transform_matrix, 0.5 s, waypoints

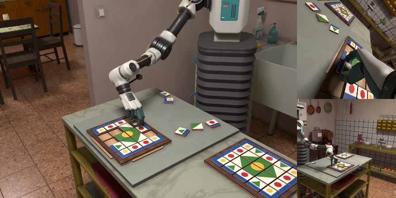R 543 -403 50, 0 0 -100, 68 73 0, 46, tips 15 16 125, 24 77 125, 6 77 125, -10 42 56, -22 42 51. Base. Camera 1690 -73 751, -87 -20 -45, -21 98 -3
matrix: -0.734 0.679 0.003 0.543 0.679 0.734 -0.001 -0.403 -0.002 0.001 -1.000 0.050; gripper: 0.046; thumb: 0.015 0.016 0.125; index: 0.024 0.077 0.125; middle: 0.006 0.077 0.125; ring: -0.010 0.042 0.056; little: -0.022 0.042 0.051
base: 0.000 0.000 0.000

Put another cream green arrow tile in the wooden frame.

gripper: 0.061; thumb: 0.015 0.009 0.125; index: 0.024 0.085 0.126; middle: 0.006 0.085 0.125; ring: -0.010 0.040 0.059; little: -0.021 0.040 0.052
